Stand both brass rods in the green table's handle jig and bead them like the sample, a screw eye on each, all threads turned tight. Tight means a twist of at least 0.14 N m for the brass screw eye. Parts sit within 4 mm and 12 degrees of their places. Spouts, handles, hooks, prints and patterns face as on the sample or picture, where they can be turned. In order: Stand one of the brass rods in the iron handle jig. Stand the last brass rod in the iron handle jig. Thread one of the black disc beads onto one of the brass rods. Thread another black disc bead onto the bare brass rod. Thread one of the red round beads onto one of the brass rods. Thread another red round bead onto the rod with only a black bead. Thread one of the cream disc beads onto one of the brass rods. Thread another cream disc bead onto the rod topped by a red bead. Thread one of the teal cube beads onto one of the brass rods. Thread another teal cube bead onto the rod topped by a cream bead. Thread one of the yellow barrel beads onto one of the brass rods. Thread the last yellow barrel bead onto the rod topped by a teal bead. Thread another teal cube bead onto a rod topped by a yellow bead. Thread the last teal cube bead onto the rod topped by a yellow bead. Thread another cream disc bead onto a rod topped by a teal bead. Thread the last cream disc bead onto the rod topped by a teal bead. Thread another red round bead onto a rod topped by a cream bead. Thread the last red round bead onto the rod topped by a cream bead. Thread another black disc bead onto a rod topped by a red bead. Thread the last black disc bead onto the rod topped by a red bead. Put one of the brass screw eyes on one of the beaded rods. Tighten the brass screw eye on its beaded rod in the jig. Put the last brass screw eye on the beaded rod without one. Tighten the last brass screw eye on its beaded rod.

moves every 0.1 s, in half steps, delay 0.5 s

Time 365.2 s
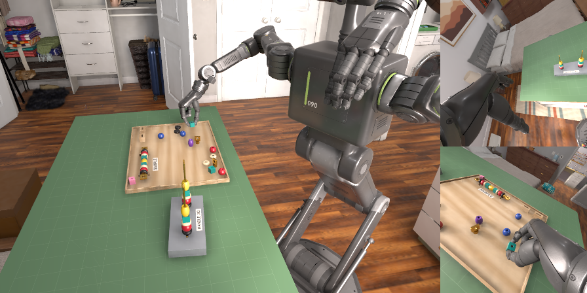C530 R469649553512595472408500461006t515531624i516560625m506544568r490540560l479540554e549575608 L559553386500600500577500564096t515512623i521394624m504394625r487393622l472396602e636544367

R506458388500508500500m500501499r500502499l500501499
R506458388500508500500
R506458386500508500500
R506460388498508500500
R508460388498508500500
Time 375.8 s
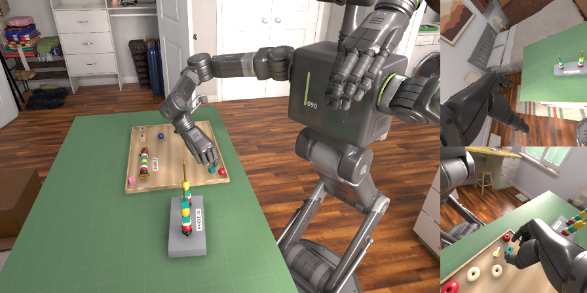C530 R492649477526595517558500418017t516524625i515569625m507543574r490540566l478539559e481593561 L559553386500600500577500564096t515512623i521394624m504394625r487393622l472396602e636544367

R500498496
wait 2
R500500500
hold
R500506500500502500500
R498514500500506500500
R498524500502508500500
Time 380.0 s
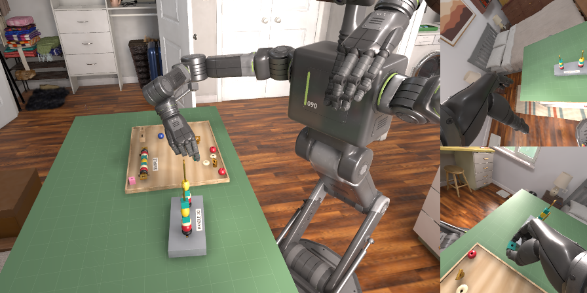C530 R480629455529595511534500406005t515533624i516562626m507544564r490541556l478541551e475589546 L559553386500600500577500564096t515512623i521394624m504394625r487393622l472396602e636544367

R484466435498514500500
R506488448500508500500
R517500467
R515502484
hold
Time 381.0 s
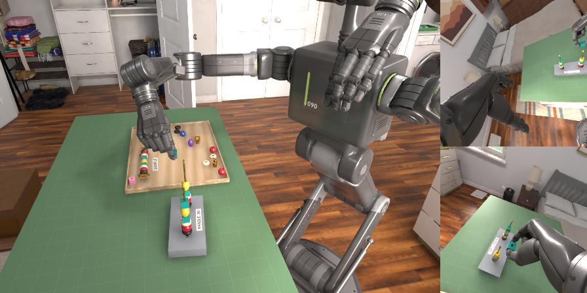C530 R470608425531595503509500400006t515533624i516562626m507545563r490543556l478541551e472579519 L559553386500600500577500564096t515512623i521394624m504394625r487393622l472396602e636544367

hold
hold
Rt502511497i501488496
hold
hold
R516500507500494500500
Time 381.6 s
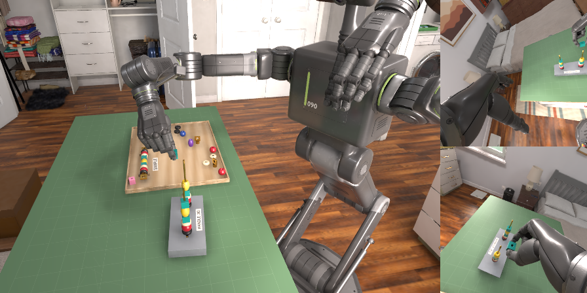C530 R470608425531595503509500400006t515533624i516562626m507545563r490543556l478541551e472580520 L559553386500600500577500564096t515512623i521394624m504394625r487393622l472396602e636544367

R530504509500490500500e500498508
R534506507500486500500
R526506505500486500500
R516508503
R506510502500496500500
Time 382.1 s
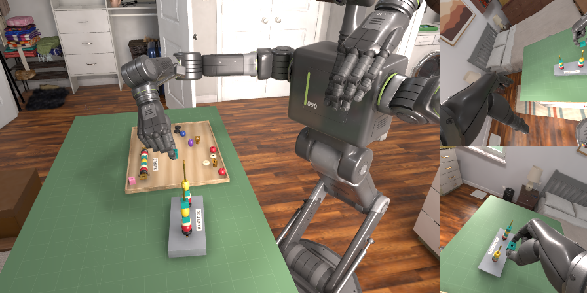C530 R470608425531595503509500400006t516533624i515561625m507545563r490543556l478541551e472580520 L559553386500600500577500564096t515512623i521394624m504394625r487393622l472396602e636544367

R500512502
R498514504
hold
R500504502
hold
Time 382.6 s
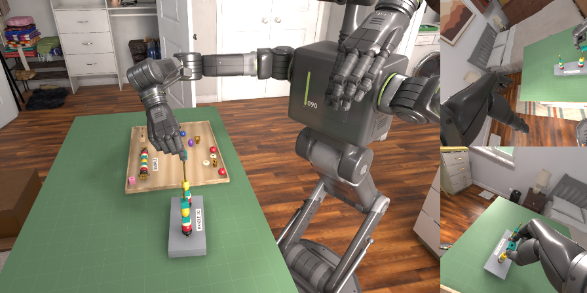C530 R476610426530595506519500402006t516533624i515561625m507545563r490543556l478541551e472580520 L559553386500600500577500564096t515512623i521394624m504394625r487393622l472396602e636544367

hold
hold
R502514502
R502530502
R500548502
R500554502
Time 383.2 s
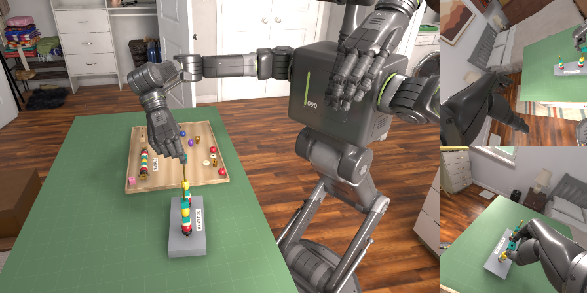C530 R475613426530595506519500402006t516533624i515561625m507545563r490543556l478541551e472581520 L559553386500600500577500564096t515512623i521394624m504394625r487393622l472396602e636544367

R500552502
R500542502
R500522502
hold
R502498502
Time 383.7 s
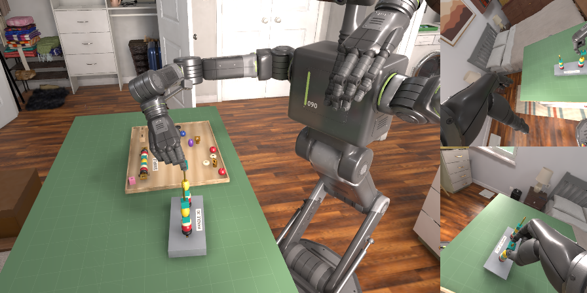C530 R476619426530595506519501402006t516533624i515561625m507545563r490543556l478541551e472584521 L559553386500600500577500564096t515512623i521394624m504394625r487393622l472396602e636544367

hold
hold
R500500502t500506498i501494498
R500502502t500499500i500499500
R500504502i500501500
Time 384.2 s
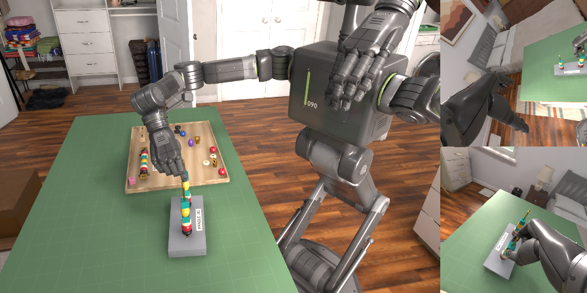C530 R475627426530595506519500402006t516533624i515561625m507545563r490543556l478541551e473588521 L559553386500600500577500564096t515512623i521394624m504394625r487393622l472396602e636544367

R500504502t500499500i500502500
R500504502t500498500i500502500
R496500502t500497500i500503500e500496502
R478484497t500496500i500504500m500498503r500499504l500499502e498484488
R456470499i500502500m500499503l501498505
R443476522m499500506r500498507l500499504
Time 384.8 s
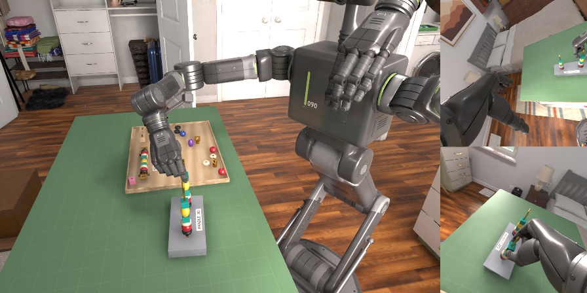C530 R476627426530595506519500402008t516531625i515563626m507545563r490543556l478541551e473589521 L559553386500600500577500564096t515512623i521394624m504394625r487393622l472396602e636544367

R446496554m499500506
R469520585m500500504r500501503l500500502
R501534598m500500502r500500502
R541540591m500500502r500500502
R568538572m500500502l500500502e513510594
